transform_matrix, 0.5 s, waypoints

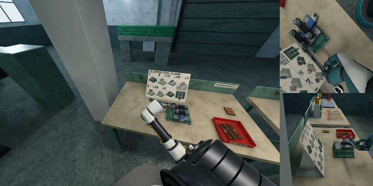R 423 -461 1024, 72 -67 -17, -25 -3 -97, 0, tips 21 43 122, 23 60 125, 4 53 121, -10 40 66, -21 39 60. Base. Camera 62 -50 1568, 65 -41 -65, -53 -85 0
matrix: -0.642 -0.254 0.723 0.423 -0.742 -0.029 -0.669 -0.461 0.191 -0.967 -0.170 1.024; gripper: 0.000; thumb: 0.021 0.043 0.122; index: 0.023 0.060 0.125; middle: 0.004 0.053 0.121; ring: -0.010 0.040 0.066; little: -0.021 0.039 0.060
base: 0.000 0.000 0.000

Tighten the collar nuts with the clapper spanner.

matrix: -0.645 -0.202 0.737 0.414 -0.744 -0.058 -0.666 -0.485 0.178 -0.978 -0.113 1.016; thumb: 0.021 0.067 0.109; index: 0.021 0.046 0.119; middle: 0.005 0.047 0.117; ring: -0.010 0.040 0.067
